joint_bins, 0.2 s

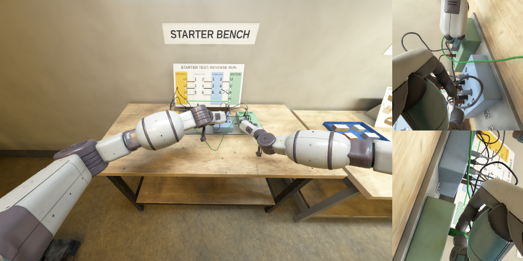R joints 95 59 -110 101 -37 -43 51, 837 -349 83, 84 -48 -26, 52 85 12, 0, tips 23 45 133, 27 69 135, 8 56 79. L joints 79 25 -73 101 23 -52 -9, 795 -101 130, 72 14 -68, -25 97 -6, 12, tips 24 -35 133, 26 -80 135, 9 -54 92. Torso joints 507. Base. Head 0 43. Camera 178 0 623, 73 0 -68, 0 -100 0

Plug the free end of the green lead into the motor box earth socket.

127 126 125 125 121 124 138 0 128 128 128 128 128 128 128 128 128 128 128 128 128 128 128 128 25 128 128 128 128 128 128 128 128 128 127 128 128 128 128 128
